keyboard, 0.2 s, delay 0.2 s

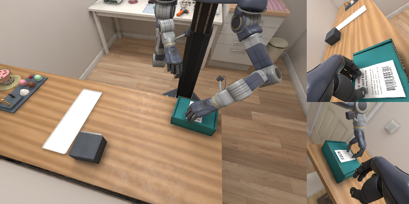R 113 538 577, 5 98 -21, 26 -22 -94, 22, tips 15 28 124, 23 66 126, 6 65 125, -10 41 66, -21 39 60. L 198 623 369, -1 100 0, 100 1 1, 30, tips 15 -24 124, 21 -69 125, 4 -69 125, -12 -70 122, -28 -72 109. Base. Camera 712, -1 81 59, 100 1 0

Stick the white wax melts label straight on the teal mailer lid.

R> f1 L> z6 middle 0 -1 0
